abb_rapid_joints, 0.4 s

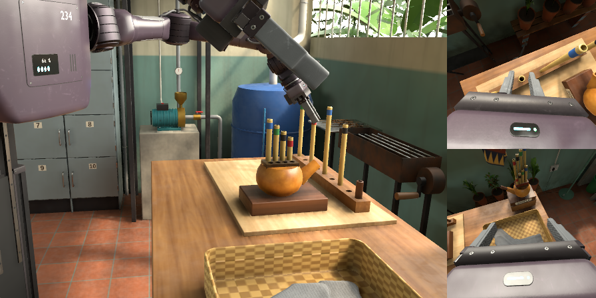R joints -32 136 33 99 -30 6 132, 670 -243 401, 74 20 -65, 26 -96 1, 110. L joints 104 79 -112 66 -48 12 -97, 577 627 193, 57 1 -82, 3 -100 0, 31. Torso joints 751. Base. Camera 740 -691 431, -32 91 -26, 94 34 1
T_ROB_R: MoveAbsJ [-31.9,135.9,33.2,99.5,-30.3,6.2,131.7], vmax, fine, tool0;
T_ROB_R: g_MoveTo 110.0;
T_ROB_L: MoveAbsJ [103.6,79.2,-112.4,65.6,-47.7,11.9,-96.6], vmax, fine, tool0;
T_ROB_L: g_MoveTo 30.5;
Set_torso [750.9];
Set_base [0.0,0.0,0.0];

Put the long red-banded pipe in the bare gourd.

T_ROB_R: MoveAbsJ [-32.0,136.0,33.2,99.4,-30.3,6.2,131.7], vmax, fine, tool0;
T_ROB_L: MoveAbsJ [103.6,79.1,-112.4,65.5,-47.9,12.1,-96.6], vmax, fine, tool0;
T_ROB_L: g_MoveTo 0.0;
Set_base [0.0,-0.1,0.0];
